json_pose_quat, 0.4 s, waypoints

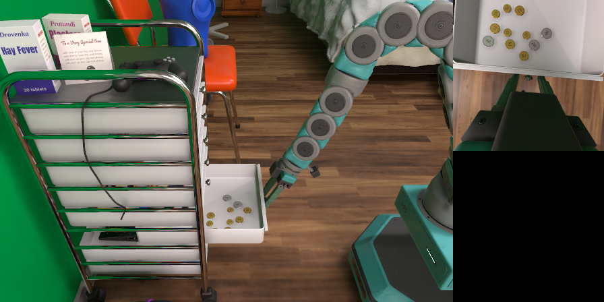R 536 -114 318, 44 0 -90, 0 -100 0, 40. Camera 649 612 1064, 0 -79 -61, -100 0 0
{"arm": {"position": [0.536, -0.114, 0.318], "rotation": [0.002, -0.975, -0.001, -0.224], "gripper": 0.040}}

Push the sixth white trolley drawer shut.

{"arm": {"position": [0.601, -0.115, 0.319], "rotation": [0.001, -0.967, 0.000, -0.255]}}
